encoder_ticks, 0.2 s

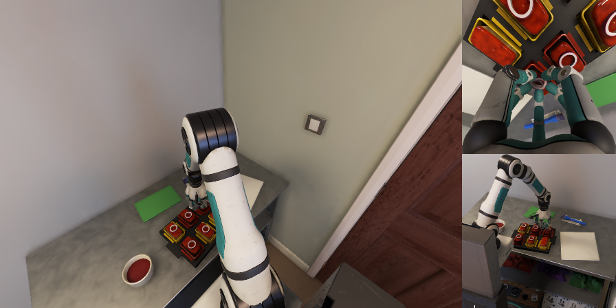R joints 21 30 114 1 35 -19, 511 -168 103, 1 0 -100, 100 -3 1, 25, tips 0 -21 145, 20 -6 145, 12 16 145, -12 16 145, -21 -7 146. Torso joints 727. Base. Camera 3 125 866, 55 -56 -62, -71 -70 0
2283,2390,3347,2054,2450,1827,25,0,-21,145,20,-6,145,12,16,145,-12,16,145,-21,-7,146,727,0,0,2048

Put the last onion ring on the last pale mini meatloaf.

2335,2346,3428,2049,2418,1778,22,0,-20,146,18,-6,145,11,15,144,-11,15,144,-19,-6,144,727,0,0,2048
